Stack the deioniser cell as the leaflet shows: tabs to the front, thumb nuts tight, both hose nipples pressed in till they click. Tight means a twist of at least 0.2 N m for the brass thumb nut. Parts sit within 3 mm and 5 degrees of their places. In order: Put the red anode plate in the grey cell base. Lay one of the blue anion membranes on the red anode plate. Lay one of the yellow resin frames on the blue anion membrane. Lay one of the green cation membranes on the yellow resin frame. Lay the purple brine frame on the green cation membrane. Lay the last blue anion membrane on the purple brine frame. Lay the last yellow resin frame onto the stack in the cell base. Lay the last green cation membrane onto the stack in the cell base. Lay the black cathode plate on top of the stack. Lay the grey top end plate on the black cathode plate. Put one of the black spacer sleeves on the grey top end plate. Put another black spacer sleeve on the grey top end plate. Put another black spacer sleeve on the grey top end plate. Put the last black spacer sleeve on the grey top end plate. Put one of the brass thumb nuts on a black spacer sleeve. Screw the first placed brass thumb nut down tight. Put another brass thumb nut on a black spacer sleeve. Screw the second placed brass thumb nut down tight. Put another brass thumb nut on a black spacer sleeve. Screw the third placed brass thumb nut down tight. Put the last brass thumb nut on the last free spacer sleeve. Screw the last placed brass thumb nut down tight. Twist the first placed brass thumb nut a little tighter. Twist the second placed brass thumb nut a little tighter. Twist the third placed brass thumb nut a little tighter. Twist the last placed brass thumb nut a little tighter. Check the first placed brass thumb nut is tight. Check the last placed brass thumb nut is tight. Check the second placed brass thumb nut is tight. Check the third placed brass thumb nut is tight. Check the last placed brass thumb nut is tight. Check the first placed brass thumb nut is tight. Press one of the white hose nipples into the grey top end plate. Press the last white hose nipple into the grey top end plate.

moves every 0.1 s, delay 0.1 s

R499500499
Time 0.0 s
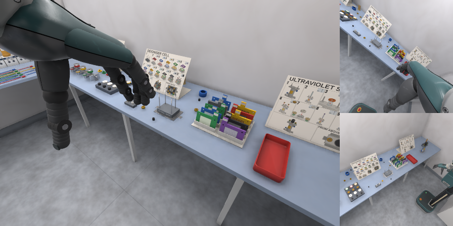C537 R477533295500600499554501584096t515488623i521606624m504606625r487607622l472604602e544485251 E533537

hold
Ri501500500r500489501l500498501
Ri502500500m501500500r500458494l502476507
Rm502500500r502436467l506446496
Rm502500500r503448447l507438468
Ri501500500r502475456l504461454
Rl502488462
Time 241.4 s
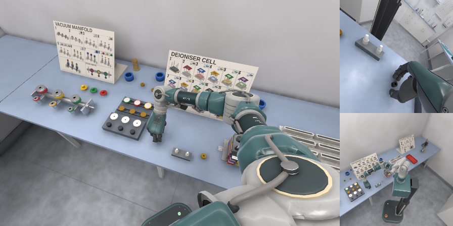C555 R489676338501600500467500405030t515524625i524569625m507569625r490540566l479539559e556598322 E473555

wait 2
Rt500504500i500497500m500497500
Rt500506500i500495500m500495500
Ri500495500
Rt500505500i500495500m500495500
Rt500505500i500495500m500495500
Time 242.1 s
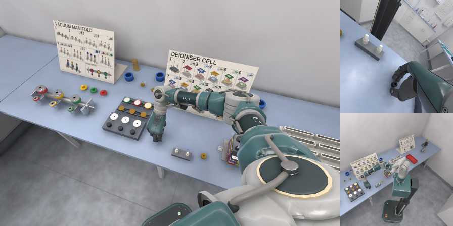C555 R489676338500600500467500406020t515530625i524565625m507564625r490540566l479539559e556598322 E473555

Rt500505500i500495500m500495500
Rt500505500i500494500m500495500
Rt500505500i500494500m500495500
Rt500501500i500494500m500499500
Rt500505498i499498499m500498499
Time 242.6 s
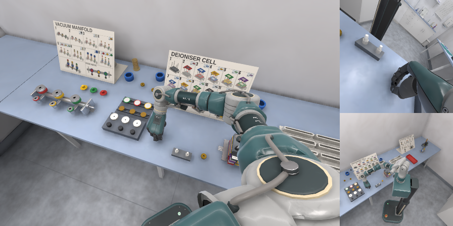C555 R489676338500600500467500406009t515534625i524558626m507558626r490540566l479539559e556598322 E473555

Rt501511496i499497498m499496498r500500498l500500498
Rt502516494i499496497m499494497r500500497l501500497
R500498498t501514495i499494497
R500490498t501512496i499493498m500493497r500500497l501501497
R500481499r500500497
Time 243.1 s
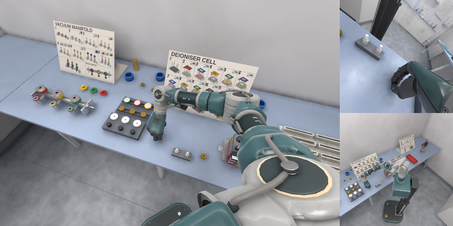C555 R489675338500600500467500405006t516537624i524558625m506558625r490540563l479539557e556597322 E473555

R499471499i498493498l500500498
R500465498r500500497l500500498
R503460497
R508459496t500512496r500501497l500501498
R519460493
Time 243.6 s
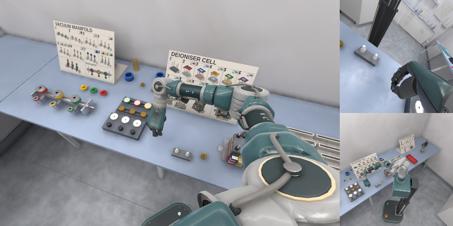C555 R490660338500600500467500405007t516537624i524558626m506558625r490540559l479540553e563590324 E473555

R530464489500500500500
R542472485r500501499l500501499
R548479482
R551483481
R551484481r499501499l500501499
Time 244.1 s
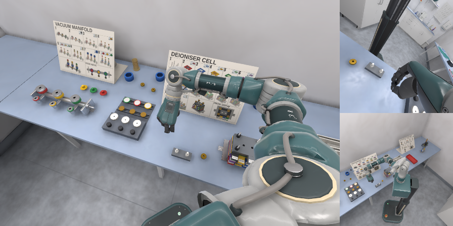C555 R505646333500600501467501405007t516537624i524558626m506558625r490542557l478541552e579582320 E473555

R551484481
R552484481
R552485481
R552485481
R552486480
